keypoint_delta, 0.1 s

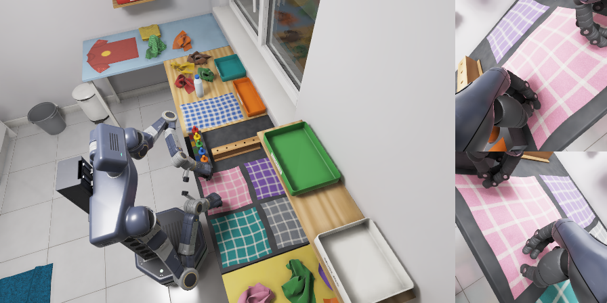R -152 1309 553, 1 100 1, 67 -2 74, 15, tips 15 32 124, 24 62 126, 6 62 126, -10 39 64, -21 39 59. L -196 1309 716, 2 100 1, -100 2 -9, 0, tips 15 -58 116, 23 -49 122, 5 -42 117, -10 -41 65, -22 -41 57. Base. Camera 1338, -5 82 57, 100 6 0

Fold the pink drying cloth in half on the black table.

R500506500475502474524500527t500479500i500521500m500521500r500500500l500500500 L501506500456502497544500505t500542509i503471504m501463509r500500501l501500501 B500500500
